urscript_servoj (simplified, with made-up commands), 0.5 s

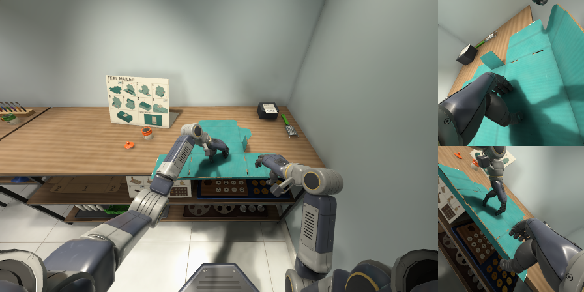R joints 24 10 -13 124 28 -87 -24, 452 -179 104, 24 9 -97, 88 40 25, 60, tips 15 10 124, 21 85 125, 4 84 125, -12 85 122, -27 87 109. L joints -1 50 -23 55 43 -75 -45, 605 1 17, 1 0 -100, -44 90 0, 58, tips 17 -11 124, 20 -83 125, 3 -83 125, -12 -85 122, -27 -87 109. Torso joints 531. Base. Head 0 45. Camera 111 -1 596, 71 0 -70, 0 -100 0
right: servoj([0.4163, 0.1814, -0.2327, 2.1613, 0.4896, -1.5239, -0.4124])
right: rq_move(96)
right: set_thumb([0.015, 0.010, 0.124])
right: set_index([0.021, 0.085, 0.125])
right: set_middle([0.004, 0.084, 0.125])
right: set_ring([-0.012, 0.085, 0.122])
right: set_little([-0.027, 0.087, 0.109])
left: servoj([-0.0157, 0.8697, -0.4013, 0.9570, 0.7571, -1.3019, -0.7890])
left: rq_move(102)
left: set_thumb([0.017, -0.011, 0.124])
left: set_index([0.020, -0.083, 0.125])
left: set_middle([0.003, -0.083, 0.125])
left: set_ring([-0.012, -0.085, 0.122])
left: set_little([-0.027, -0.087, 0.109])
set_torso([0.531])
set_base([0.000, 0.000, 0.0000])
set_head([0.0002, 0.7793])

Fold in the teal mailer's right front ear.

right: servoj([0.4844, -0.1938, -0.1585, 2.2600, 0.4263, -1.2208, -0.4941])
right: set_index([0.021, 0.084, 0.125])
right: set_middle([0.004, 0.085, 0.125])
right: set_ring([-0.012, 0.084, 0.122])
left: servoj([-0.0138, 0.8507, -0.4000, 0.9364, 0.7616, -1.2819, -0.8129])
left: rq_move(99)
left: set_thumb([0.015, -0.010, 0.125])
left: set_index([0.021, -0.083, 0.126])
left: set_middle([0.004, -0.084, 0.126])
set_torso([0.530])
set_base([0.000, 0.000, 0.0001])
